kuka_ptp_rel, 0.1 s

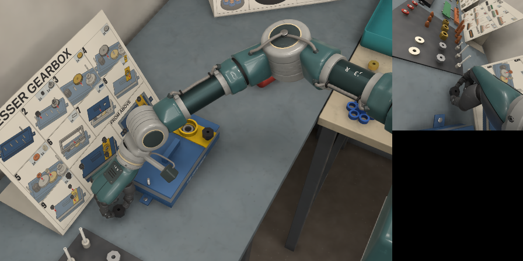R joints 82 19 -103 75 97 -37 -17, 598 87 28, 1 1 -100, 38 92 1, 11, tips 15 27 124, 15 63 125, 7 44 67, -10 40 59, -21 39 53. Torso joints 718. Base. Camera 171 486 1043, 30 -53 -79, -87 -50 0

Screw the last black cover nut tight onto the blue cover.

PTP_REL {A1 1.40, A2 0.57, A3 0.70, A4 1.25, A5 0.11, A6 -1.36, A7 0.94}
GRIP(0.0)
SET_little({little_x -0.3, little_y 0.6, little_z -1.2})
